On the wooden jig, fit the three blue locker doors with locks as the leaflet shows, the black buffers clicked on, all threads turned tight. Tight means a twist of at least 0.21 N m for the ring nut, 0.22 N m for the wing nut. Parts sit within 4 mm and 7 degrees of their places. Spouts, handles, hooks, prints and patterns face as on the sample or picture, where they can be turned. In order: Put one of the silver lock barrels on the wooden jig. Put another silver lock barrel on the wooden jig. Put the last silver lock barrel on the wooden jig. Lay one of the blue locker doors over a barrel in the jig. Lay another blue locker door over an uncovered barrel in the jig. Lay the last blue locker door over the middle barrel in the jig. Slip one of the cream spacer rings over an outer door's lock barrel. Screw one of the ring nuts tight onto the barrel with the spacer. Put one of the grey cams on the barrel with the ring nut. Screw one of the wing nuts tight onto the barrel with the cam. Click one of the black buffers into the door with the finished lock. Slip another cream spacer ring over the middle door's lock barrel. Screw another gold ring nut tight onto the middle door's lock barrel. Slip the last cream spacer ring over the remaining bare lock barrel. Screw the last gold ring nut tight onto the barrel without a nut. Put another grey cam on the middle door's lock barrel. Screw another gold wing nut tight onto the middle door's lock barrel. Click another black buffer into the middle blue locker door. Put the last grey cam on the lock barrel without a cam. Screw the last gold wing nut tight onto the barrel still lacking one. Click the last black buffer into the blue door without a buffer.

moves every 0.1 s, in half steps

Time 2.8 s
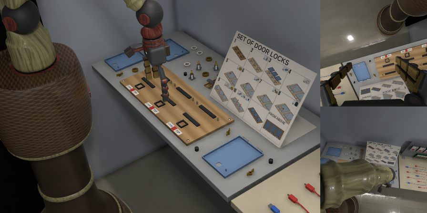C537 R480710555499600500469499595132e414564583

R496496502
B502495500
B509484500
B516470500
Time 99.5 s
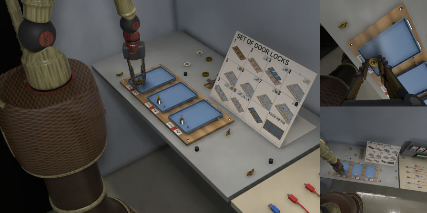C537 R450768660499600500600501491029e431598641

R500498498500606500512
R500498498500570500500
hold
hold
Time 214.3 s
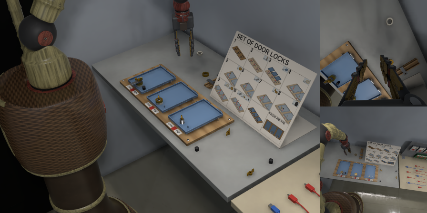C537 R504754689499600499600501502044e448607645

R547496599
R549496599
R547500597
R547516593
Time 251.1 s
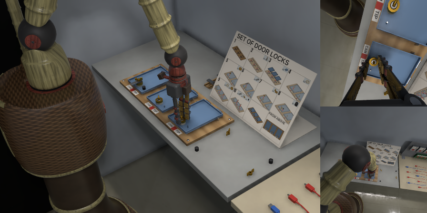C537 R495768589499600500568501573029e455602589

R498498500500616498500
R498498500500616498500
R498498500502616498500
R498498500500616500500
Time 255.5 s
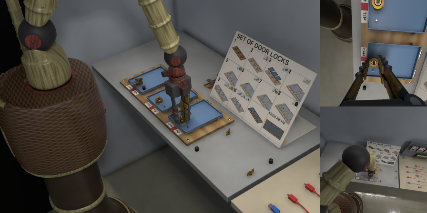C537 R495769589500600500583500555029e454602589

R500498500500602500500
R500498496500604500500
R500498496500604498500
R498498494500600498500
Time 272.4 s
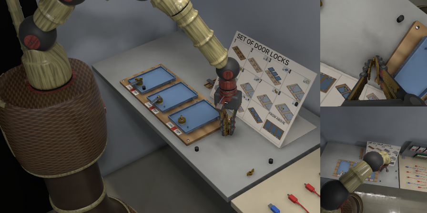C537 R539777574499600500410499543012e473625580

hold
hold
hold
hold
hold
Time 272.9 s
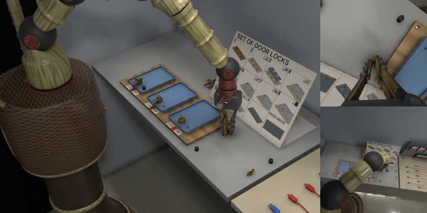C537 R539777574499600500410499543011e473625580

R496482502
R496466502
R490436507500496498500
R479416514500490500500
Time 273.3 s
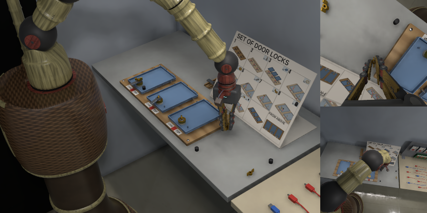C537 R538768575500600500409500541011e471620581

R458410531500472500500
R437424547500450502500
R418452562500426502500
R413474568500410502500
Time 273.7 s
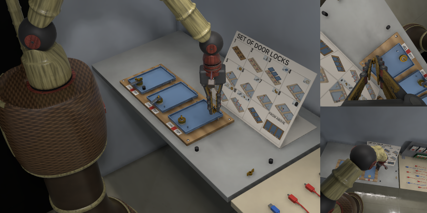C537 R524755585500600500400500501011e461604586

R405492571500404502500
R409494571500402500500
R405498571500402500500
R405498571500402502500
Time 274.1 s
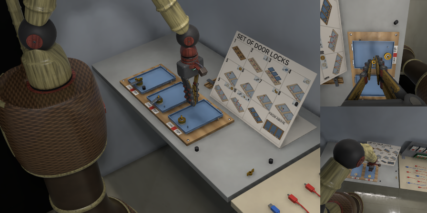C537 R505755600500600500423500436011e451596595

R405498571500404502500
R407496571500404502500
R407498569500404502500
R409502569502410502500
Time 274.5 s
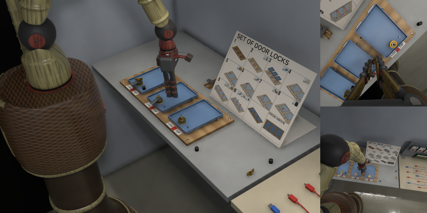C537 R486755614500600499483499402011e443591604

R414510564502430502500
R426518555502452500500
R450524536502474500500
R473524518502490502500
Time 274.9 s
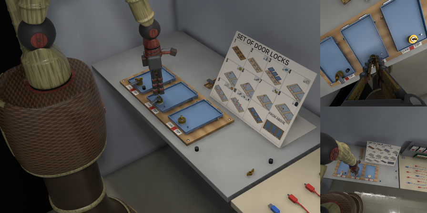C537 R472759625500600499514499401011e438591612

R492514505
hold
hold
hold
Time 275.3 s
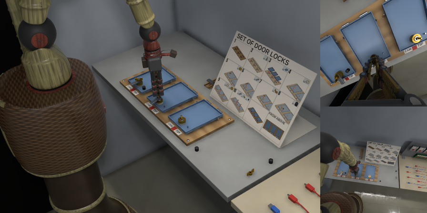C537 R472761625499600500513500401011e439593613

R498498498
hold
R500500496
hold
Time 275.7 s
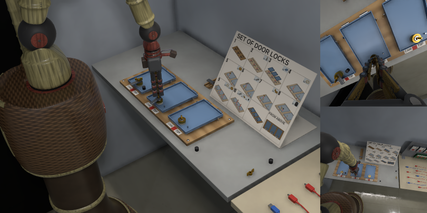C537 R472761625499600500513500401011e439593613

R500498496
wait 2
R500498496
R500500496
R498502498
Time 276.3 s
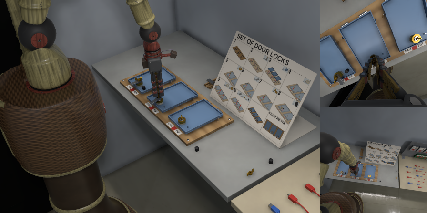C537 R472761624499600500513500401011e440593613

R498502498
R498502498
R500502498
R500502498
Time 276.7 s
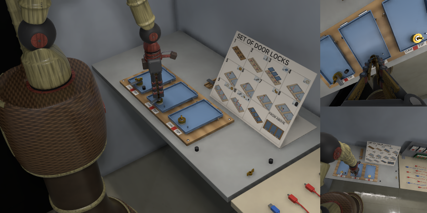C537 R472762625499600500513500401011e440594613

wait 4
R498496498
hold
R498494496
hold
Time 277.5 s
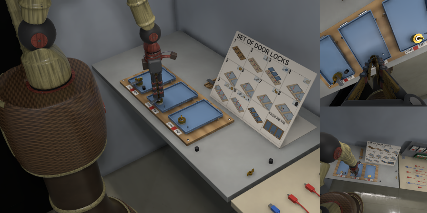C537 R472763625499600500513500401011e440594613

hold
R498498498
hold
R500502498
R500504498
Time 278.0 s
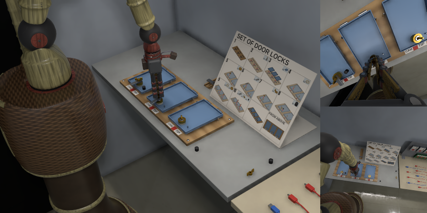C537 R472763625499600500513500401011e441594613

R498506498
R498506498500508500500
R498502498500548500500
R500500498500590500500
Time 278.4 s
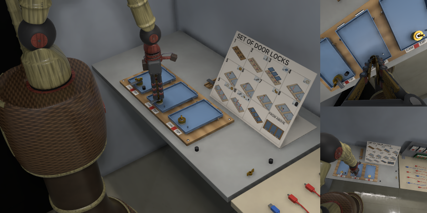C537 R472764625499600500500500400011e441595613

R500500498500612500500
R500500498500616500500
R500500498500616500500
R500500498500616500500
